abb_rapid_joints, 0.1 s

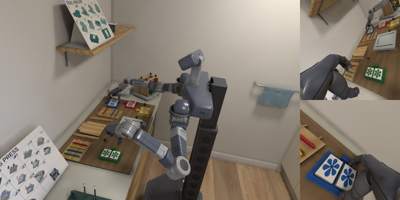R joints 43 69 -67 39 67 -51 -13, 685 -410 32, 0 1 -100, 100 5 0, 78, tips 15 0 124, 24 93 125, 7 93 125, -10 41 62, -22 40 56. L joints 92 75 -55 95 114 -87 -40, 402 379 275, 18 -18 -97, -68 69 -25, 58, tips 15 -10 125, 24 -83 126, 6 -83 125, -10 -40 66, -21 -39 60. Torso joints 539. Base. Camera 108 1253 1024, 13 -87 -48, -98 -20 9
T_ROB_R: MoveAbsJ [42.8,68.9,-66.6,39.2,67.3,-51.2,-13.1], vmax, fine, tool0;
T_ROB_R: g_MoveTo 77.6;
T_ROB_R: Set_thumb [14.5,0.3,124.1];
T_ROB_R: Set_index [24.3,92.7,125.3];
T_ROB_R: Set_middle [6.6,93.0,125.2];
T_ROB_R: Set_ring [-9.8,40.8,61.9];
T_ROB_R: Set_little [-21.6,39.9,56.0];
T_ROB_L: MoveAbsJ [92.5,75.2,-55.4,95.1,113.7,-87.3,-40.3], vmax, fine, tool0;
T_ROB_L: g_MoveTo 57.7;
T_ROB_L: Set_thumb [15.3,-10.3,124.5];
T_ROB_L: Set_index [24.2,-83.0,125.5];
T_ROB_L: Set_middle [6.2,-82.9,125.4];
T_ROB_L: Set_ring [-9.9,-40.2,65.9];
T_ROB_L: Set_little [-21.1,-38.8,59.6];
Set_torso [539.2];
Set_base [0.0,0.0,0.0];

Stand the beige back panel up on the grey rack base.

T_ROB_R: g_MoveTo 77.9;
T_ROB_R: Set_thumb [14.7,-0.4,124.1];
T_ROB_R: Set_index [24.3,92.1,125.2];
T_ROB_R: Set_middle [6.6,93.2,125.2];
T_ROB_R: Set_ring [-9.9,41.1,63.9];
T_ROB_R: Set_little [-21.7,40.2,57.7];
T_ROB_L: g_MoveTo 58.0;
T_ROB_L: Set_thumb [15.2,-10.1,124.5];
T_ROB_L: Set_index [24.1,-83.5,125.5];
T_ROB_L: Set_middle [6.6,-83.4,125.6];
T_ROB_L: Set_ring [-9.9,-40.1,65.8];
T_ROB_L: Set_little [-20.7,-38.8,59.7];
Set_base [-0.1,0.1,0.0];
